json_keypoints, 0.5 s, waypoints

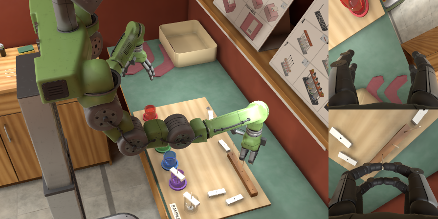R 638 -193 125, 0 0 -100, 70 71 0, 0, tips 19 -8 130, 18 6 130, -18 6 129, -18 -6 130. L 345 474 162, 0 0 -100, -87 50 0, 126, tips 18 74 147, 18 -74 146, -18 -74 147, -18 74 147. Base. Camera 13 -1109 1301, 21 73 -65, 96 -30 -2
{"right": {"points": [637.6, -193.6, 244.6, 630.7, -200.4, 124.5, 644.8, -186.2, 124.6], "thumb": [18.9, -7.7, 129.7], "index": [18.4, 6.1, 130.2], "middle": [-18.4, 5.7, 129.5], "ring": [-18.4, -5.9, 129.6]}, "left": {"points": [344.4, 474.3, 281.9, 281.3, 510.9, 161.9, 407.7, 437.6, 162.0], "thumb": [18.1, 73.9, 146.6], "index": [18.4, -74.3, 146.4], "middle": [-18.4, -74.3, 146.6], "ring": [-18.4, 74.3, 146.7]}, "base": [0.0, 0.0, 0.000]}

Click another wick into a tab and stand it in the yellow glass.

{"right": {"points": [547.0, -24.3, 264.8, 539.8, -31.3, 144.8, 553.9, -17.1, 144.8], "thumb": [18.8, 0.3, 124.6], "index": [18.4, -7.5, 121.8], "middle": [-18.4, -7.2, 121.5], "ring": [-18.4, 6.7, 121.4]}, "left": {"points": [344.2, 474.7, 281.8, 281.1, 511.4, 161.8, 407.5, 438.1, 161.8], "thumb": [18.1, 74.0, 146.6], "index": [18.4, -74.2, 146.4], "middle": [-18.4, -73.8, 146.6], "ring": [-18.4, 74.2, 146.8]}, "base": [0.0, -0.1, 0.000]}
